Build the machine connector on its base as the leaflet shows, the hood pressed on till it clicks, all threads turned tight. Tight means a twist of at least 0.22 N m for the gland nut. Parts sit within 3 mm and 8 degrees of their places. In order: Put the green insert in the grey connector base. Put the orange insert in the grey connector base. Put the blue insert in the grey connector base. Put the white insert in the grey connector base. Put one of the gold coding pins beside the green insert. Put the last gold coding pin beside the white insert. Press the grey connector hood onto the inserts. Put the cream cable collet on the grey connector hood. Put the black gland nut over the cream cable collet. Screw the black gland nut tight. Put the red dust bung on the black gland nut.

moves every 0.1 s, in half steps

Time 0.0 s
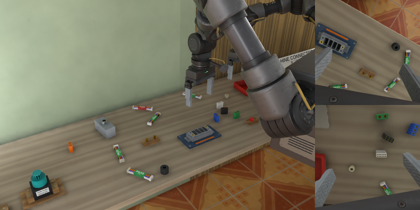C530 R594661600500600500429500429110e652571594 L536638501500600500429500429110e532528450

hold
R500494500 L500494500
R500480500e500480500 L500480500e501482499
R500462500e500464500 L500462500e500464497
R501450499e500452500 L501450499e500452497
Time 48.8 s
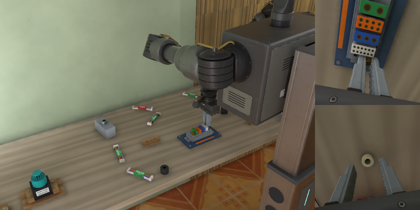C530 R592702632500600500450500587038e641595634 L553700549500600500450500587008e498604545

L500506500502500501511
hold
hold
hold
hold
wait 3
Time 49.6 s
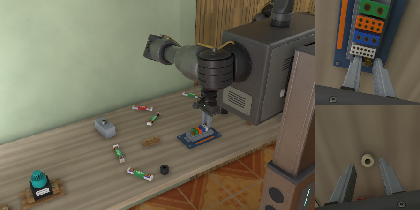C530 R592702632500600500450500587038e641595634 L553701549500600500450499587019e499605546

L500492500
L498480499500502500500
L493460500500504500500e493458502
L486446499500506500540
L466448502500514500540
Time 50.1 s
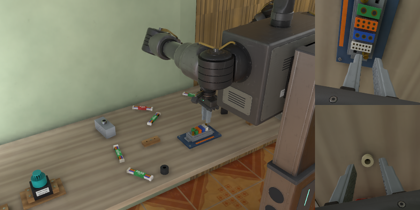C530 R592702632500600500450500587038e641595634 L552694549500600501452499588019e498598546

L440462502498524499540
L410480506498534499540
L385492505500540500529
L370500506500544500500
L361500507500546500500
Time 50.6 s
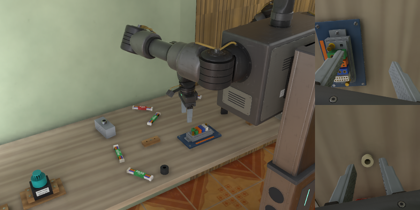C530 R592702632500600500450500587038e641595634 L526689550500600500482500598074e479591533

L358500507500548500500e417474414
L358500507500548500500
L358500507500548500500
L358502507500546500500
L357500509502548501500
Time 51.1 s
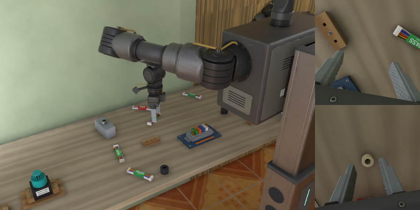C530 R592702632500600500450500587038e640595634 L491689552501600500521500598074e462586513

L357500509502548501500
L357498509502548501500
L357498509500546500500
L358498507500546500500e489502479
L361500507502548501500e494518488
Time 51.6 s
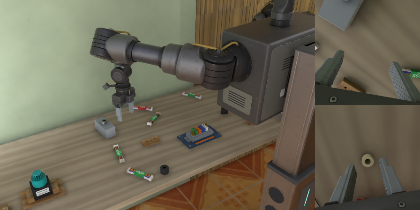C530 R592702632500600500450500587038e641595634 L456689554501600500557500582074e456585503

L372500505502546501500e495530494
L392500506502542501500e502528507
L421500505500534503500e506518515
L445500506500524503500e507514518
L472504504499514502500e506516515
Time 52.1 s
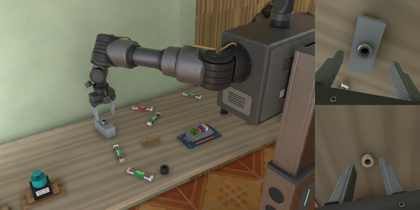C530 R592702632500600500450500587038e641595634 L434689555500600500578500562074e457590505

L487506500e505514506
Le503510500
L500504500
hold
hold
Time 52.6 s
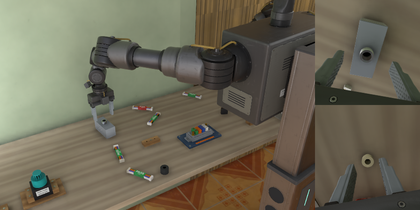C530 R592702632500600500450500587038e640595634 L433690555500600500579500561074e457593506

hold
L498506499
L500516497
L500532497
L500544500
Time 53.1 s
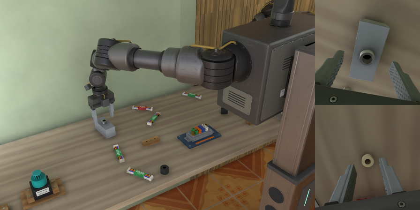C530 R592702632500600500450500587038e640595634 L433694555500600500579500561074e458595506

L500552500
L500548500
L500538500
L501526498502500501460
L498514499502500501460
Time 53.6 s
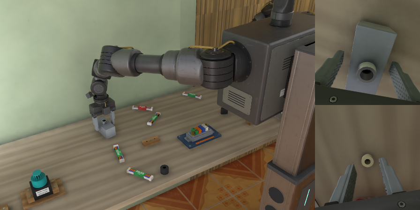C530 R592702632500600500450500587038e640595634 L433703555500600500579500561074e460602508

L500506500500500500460
L500502500500500500460
L501500498500500500460
L501500498500500500490
L500500500500500500490
L500500500500500500490
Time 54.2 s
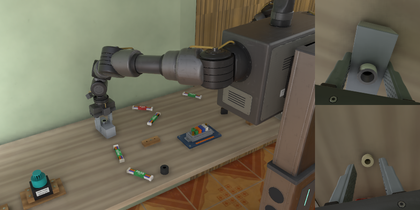C530 R592702632500600500450500587038e640595634 L433704555500600500579500561049e460603508

L500498500
L501490498
L506478499500498500500
L520456497500492500500
L542438494500482500500
L570426491500470500500
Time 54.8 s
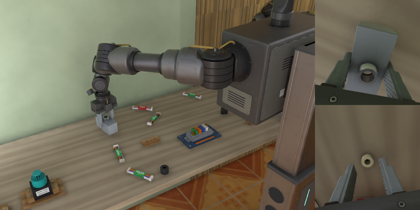C530 R592702632500600500450500587038e640595634 L437697555500600500576500566049e457597504

L594430486500462500500
L616450483500456497500
Re500498500 L632470483500452497500e492488481
L640486482498450499500e500498500
L643494481498450499500
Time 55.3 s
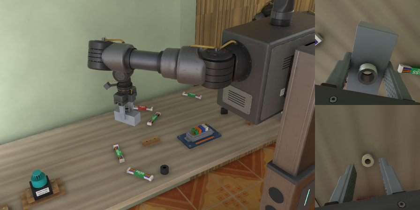C530 R592702632500600500450500587038e640595634 L465686551499600501546500589049e453591497

L644500480498450499500e512512530
L646500481500450497500e521498549
L644500480498450499500e532496567
L644500480498450499500e542486580
L644500480498450499500e555494593
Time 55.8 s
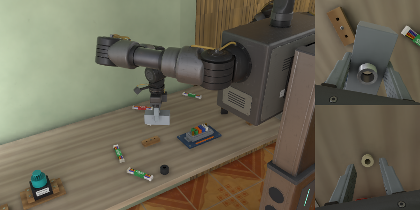C530 R592702632500600500450500587038e641595634 L496686547499600500510500599049e459592509

L644500480498450499500e568506598
L644500480498450499500e582498606
Re500498500 L637500482500450500500e595492606
L619498483500452500500e592494593
L599500486500458500500e581506572
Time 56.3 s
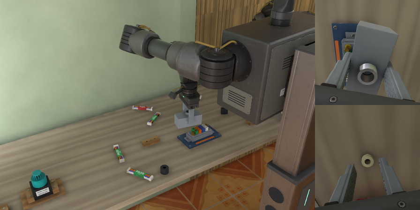C530 R592702632500600500450500587038e640595634 L530686542499600500469500595049e480591534

L570506491500468500500e561514549
L545512494501478498500e541516529
L521514496
L507512498
hold
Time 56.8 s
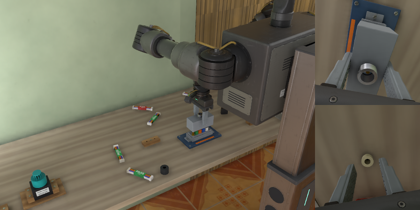C530 R592702632500600500450500587038e641595634 L544689540500600501450499587049e489594541

hold
L500500500
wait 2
L500500500
L499504502500498500500
L499508502
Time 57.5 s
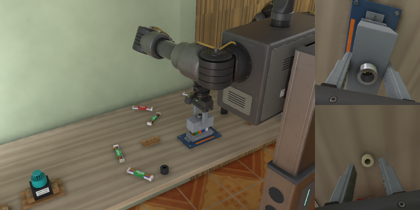C530 R592702632500600500450500587038e641595634 L544690541500600501450499586049e489595541

L499510502
L500510500
L500512500
L501512498
L500512500
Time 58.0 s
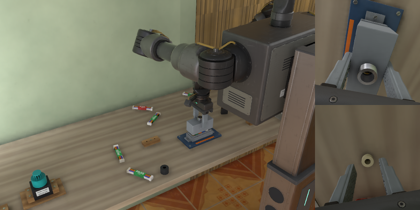C530 R592702632500600500450500587038e641595634 L543693541500600500450500586049e489598541

L500510500
L500510500
L501510498
L501512498
L500510500
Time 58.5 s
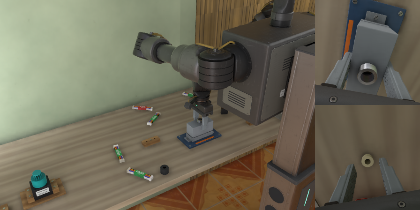C530 R592702632500600500450500587038e641595634 L544696541500600501450500586049e489601540

L500506500
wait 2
L500504500
L500508500
L500512500
L500514500
L500516500
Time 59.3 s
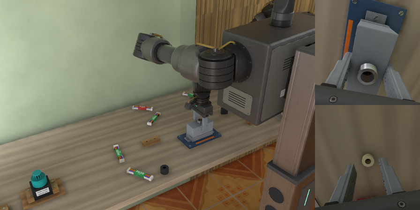C530 R592702631500600500450500587038e641595634 L544697541500600501450499586049e489602540

hold
L500514500
hold
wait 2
L500502500
L500504500
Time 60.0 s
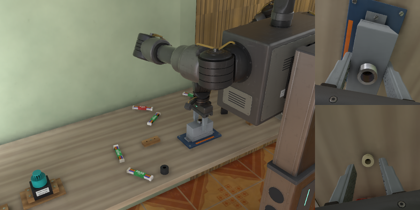C530 R592702632500600500450500587038e641595634 L544697541500600500450500586049e489602540

L500502500
L500498500
L500496500
hold
L500494500
hold
hold
L500498500
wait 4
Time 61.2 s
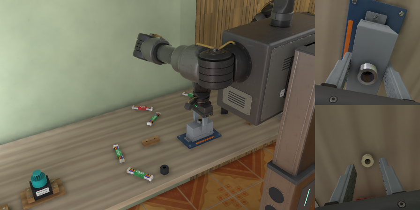C530 R592702632500600500450500587038e641595634 L544697541500600501450500586049e489602540

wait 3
R502506501 L500500500500500500515
R503514500
R503524500
R500530500
R500528500
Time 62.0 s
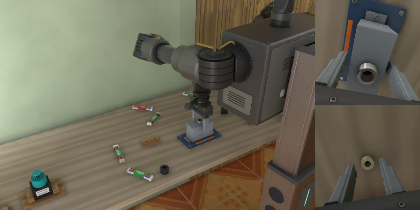C530 R592705632500600500450500587038e640598633 L544697541500600500450500586064e489602540

R500520500500500500462
R500510500
hold
hold
hold
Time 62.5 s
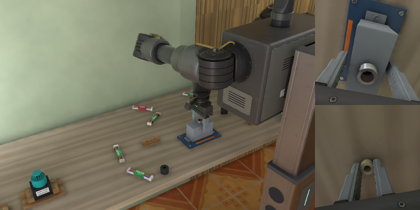C530 R592709632500600500450500587020e639600633 L544697541500600500450500586064e489602540

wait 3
R498498499 L500498500
R500490497 L500488500
R496478495 L498476499
R491458483 L498460499
R480438464 L500454500
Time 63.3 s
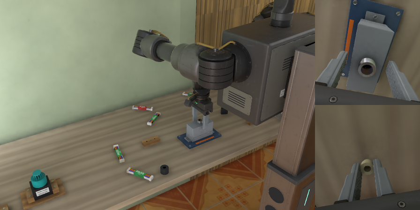C530 R591703630500600500450500587020e640598633 L544691541500600501450500586064e489598540

R468422437 L500460500
R456416416 L495476496
R445418395e430448489 L483490489
R436426383 L467498480
R432444375 L446502466
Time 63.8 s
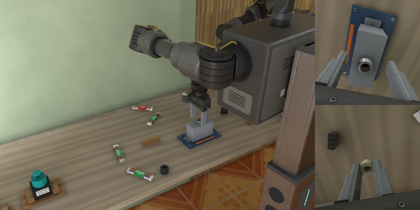C530 R579684607500600501450499587020e628586632 L540687538500600500450500586064e486593539

R430462371 L425502453
R432482372 L404500438
R433494373e375500447 L389500427e393494387
R433500370 L380502423498500499500e390492358
R433500373 L382502424
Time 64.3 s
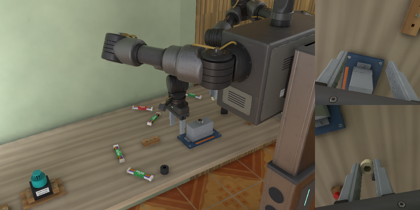C530 R564681579500600500450500587020e598584620 L517687524500600500450500586064e463593515

R433500373 L385500427
R435500374 L389502428
R441500384 L406508438
R445500397 L427516451
R457502419 L452520471
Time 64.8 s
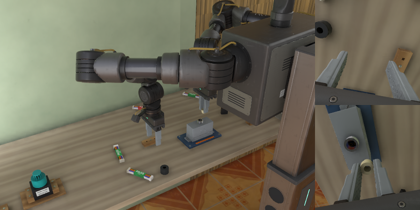C530 R548681549500600500450500587020e573587599 L492689508501600500450500586064e448593477

R469504441 L472518484
R484512468 L488510493
R493518487
R498514496
hold
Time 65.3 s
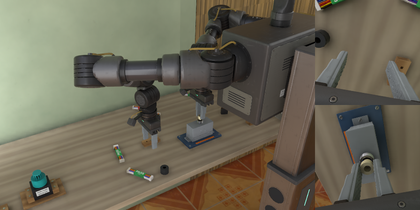C530 R544684541500600500450500587020e567590591 L488692506501600500450500586064e447595470

R500502500
hold
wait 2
R502500501
R503504500
R503508500
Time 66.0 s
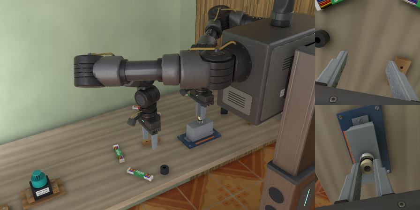C530 R544684541500600500450500587020e567590591 L489691506501600500450500586064e447595471

R501512498
R500512500
R500512500
R500510500
hold
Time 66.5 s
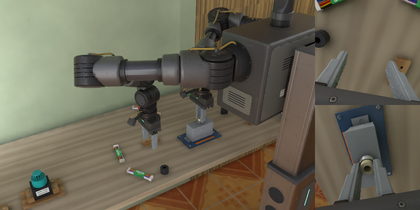C530 R544687541500600500450500587020e567593590 L489691506501600500450500586064e447595471

R500502500500500500514
hold
hold
hold
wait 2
R502490501
